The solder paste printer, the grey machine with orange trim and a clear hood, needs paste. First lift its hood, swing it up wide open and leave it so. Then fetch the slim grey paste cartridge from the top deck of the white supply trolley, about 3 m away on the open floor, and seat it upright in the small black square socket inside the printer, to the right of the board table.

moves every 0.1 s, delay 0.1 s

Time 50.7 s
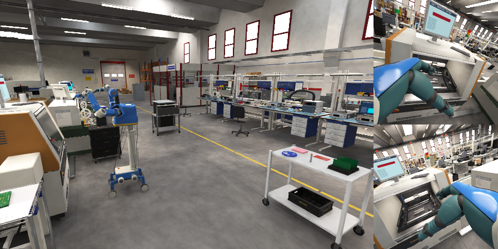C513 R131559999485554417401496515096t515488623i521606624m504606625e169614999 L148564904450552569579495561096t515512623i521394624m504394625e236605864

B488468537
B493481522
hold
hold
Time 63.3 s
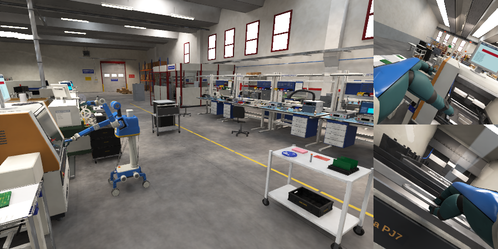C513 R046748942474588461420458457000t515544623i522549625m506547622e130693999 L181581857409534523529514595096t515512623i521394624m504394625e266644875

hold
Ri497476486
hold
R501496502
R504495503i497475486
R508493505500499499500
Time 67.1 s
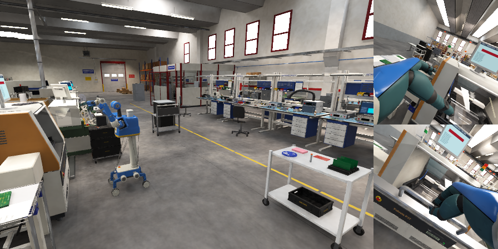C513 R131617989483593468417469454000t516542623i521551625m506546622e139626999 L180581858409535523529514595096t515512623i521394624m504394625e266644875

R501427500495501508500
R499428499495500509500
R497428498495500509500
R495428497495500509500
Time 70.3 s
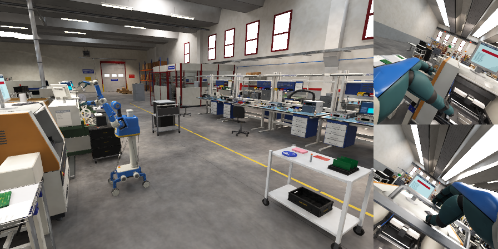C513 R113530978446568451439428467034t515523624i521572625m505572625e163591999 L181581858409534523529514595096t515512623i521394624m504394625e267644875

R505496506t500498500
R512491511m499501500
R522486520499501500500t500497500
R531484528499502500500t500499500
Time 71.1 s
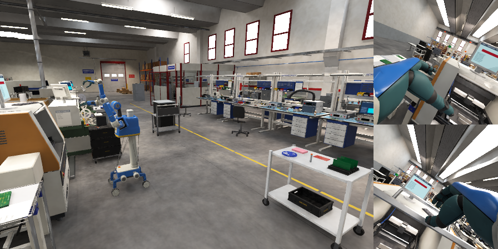C513 R127529993445568452435429474037t515521624i521572625m504573625e162592999 L181581857409534523529514595096t515512623i521394624m504394625e266644875

R508545540496512493500
R503547535495513492500
R495548528495513492500
R485550521495513492500t500498500i500502500m500501500e486526531
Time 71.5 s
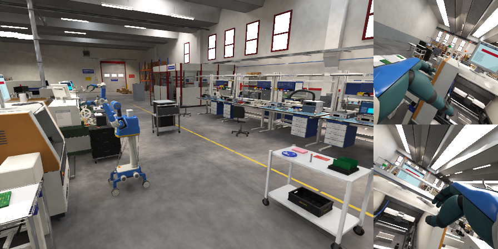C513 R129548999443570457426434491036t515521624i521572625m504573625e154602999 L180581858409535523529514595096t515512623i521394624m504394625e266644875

R477550517496513493500t500490500i500510500m500509500e488526529
R473551516496514492500e490526527
R473551516495514492500t500493500
R474550516495514492500
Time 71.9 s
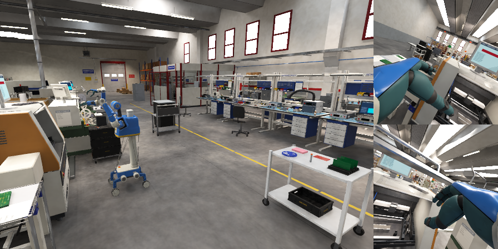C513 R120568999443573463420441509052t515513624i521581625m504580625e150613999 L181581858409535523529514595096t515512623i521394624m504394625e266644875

R475549517495513493500
R474549516495513493500
R474550515495513493500
R475551514495514493500e502518518
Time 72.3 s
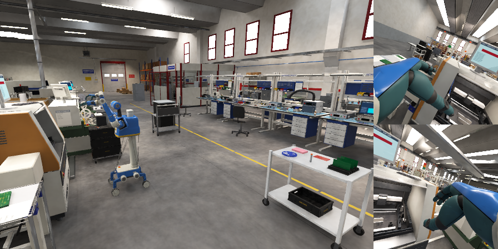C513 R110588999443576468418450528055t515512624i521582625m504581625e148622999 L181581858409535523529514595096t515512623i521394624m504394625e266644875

R476552512495514493500
R478552510495513493500
R478553508495513493500
R478554506495513493500
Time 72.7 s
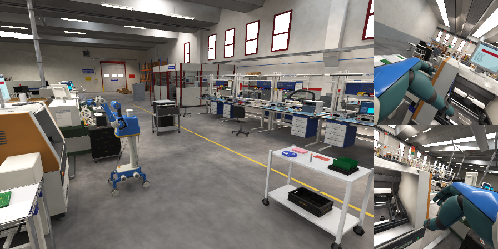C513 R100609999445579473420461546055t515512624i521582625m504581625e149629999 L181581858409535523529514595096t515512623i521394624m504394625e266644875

R478554505495513493500
R479554505495513493500
R479554506495513493500e496510502
R479555506495513493500
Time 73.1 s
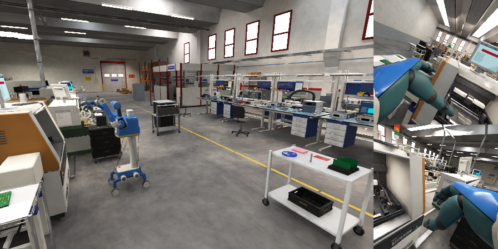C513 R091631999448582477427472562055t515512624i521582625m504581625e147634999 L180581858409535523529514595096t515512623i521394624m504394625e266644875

R479554506495513493500
R479554506495513493500
R478554506495513494500
R478554506495512494500
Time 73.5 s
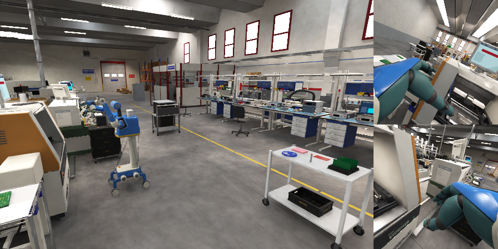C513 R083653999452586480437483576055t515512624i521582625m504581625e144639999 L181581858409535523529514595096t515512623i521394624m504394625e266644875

R479554506495512494500
R480554505495513493500e488515492
R480551505495512494500
R482545505495511495500
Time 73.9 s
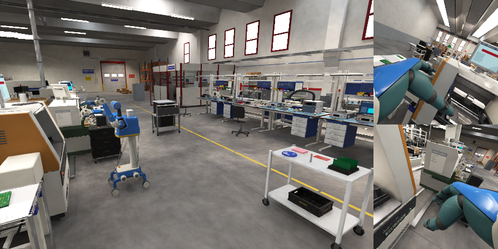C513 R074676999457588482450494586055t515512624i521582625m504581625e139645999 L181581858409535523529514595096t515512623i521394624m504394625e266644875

R487535504497509496500
R491523503498506497500
R496511502
R499504502499501500500
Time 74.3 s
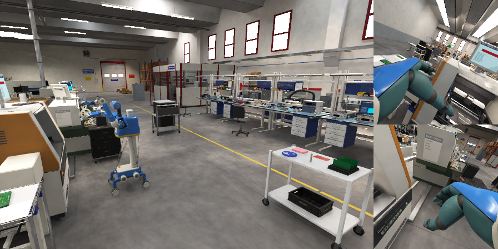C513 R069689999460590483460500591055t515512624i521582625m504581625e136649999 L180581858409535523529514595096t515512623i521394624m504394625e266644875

hold
hold
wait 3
R501497502
hold
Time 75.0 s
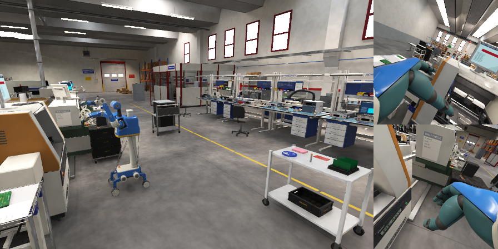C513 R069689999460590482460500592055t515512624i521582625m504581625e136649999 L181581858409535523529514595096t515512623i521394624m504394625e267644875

hold
hold
hold
B500501501
B501505504
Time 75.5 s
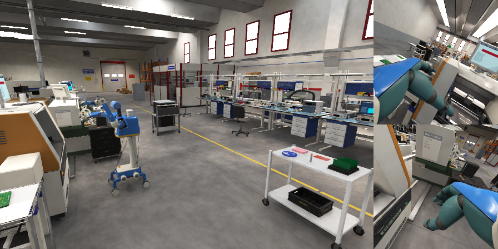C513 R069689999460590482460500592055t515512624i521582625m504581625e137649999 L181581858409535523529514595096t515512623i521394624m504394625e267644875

B501510508
B502515511
B502520513
B503524516
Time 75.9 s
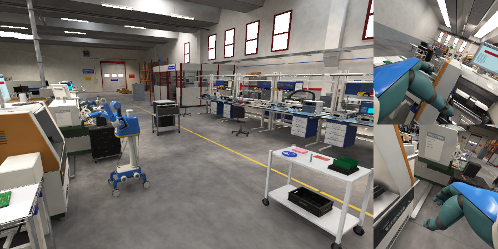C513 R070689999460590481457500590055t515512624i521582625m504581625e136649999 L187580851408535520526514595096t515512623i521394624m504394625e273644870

B503528520
B504531523
B504535525
B504539528
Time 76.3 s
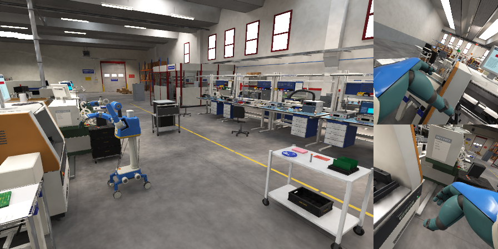C513 R075689997462590478451500587055t515512624i521582625m504581625e137649999 L203581834407535514520514597096t515512623i521394624m504394625e287644860

R502498500 B504543531
L504499498500500500500 B505546533
B505549535
B505553538
